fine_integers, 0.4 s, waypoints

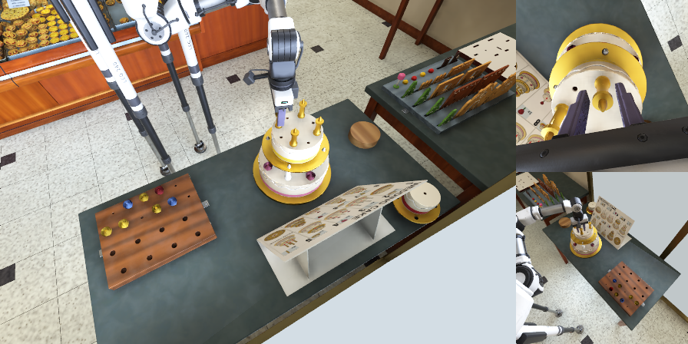R 737 88 275, 0 1 -100, -80 60 0, 36. Base. Camera 1110 -323 825, -42 35 -84, 68 73 -3
73728,8778,27456,-14069,28042,106,3601,0,0,0

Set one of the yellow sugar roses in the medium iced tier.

72552,4850,35034,-15182,27532,70,4100,-13,3,0
